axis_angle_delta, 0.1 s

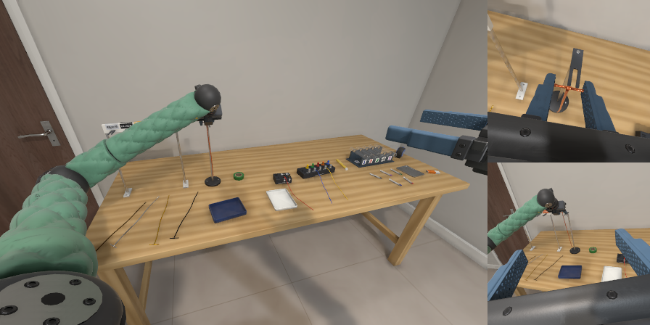R 532 -5 532, 40 92 -7, 92 -39 5, 110. L 744 651 367, 51 59 -63, 75 -66 0, 34. Camera 138 54 630, 73 48 -49, 55 -83 0

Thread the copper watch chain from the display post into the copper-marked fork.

right position: -0.1 0.0 0.0; rotation: 0.44 -0.85 -0.30 0.1
left position: -3.1 1.9 0.0; rotation: -0.96 0.29 0.05 0.8; gripper: 0.0
